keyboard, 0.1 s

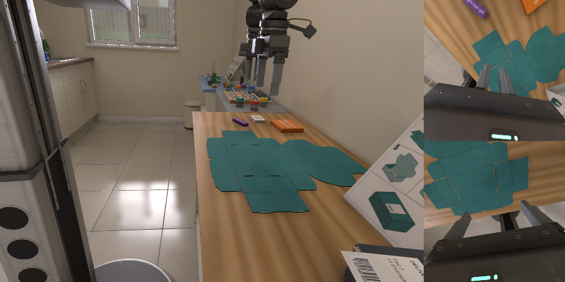R 147 98 620, 0 100 0, 9 0 -100, 110. L 162 115 938, 0 100 1, 79 0 -62, 21. Base. Camera 366, 2 39 92, 100 -5 0

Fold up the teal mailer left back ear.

L> d7 r4 s3 e8 x10
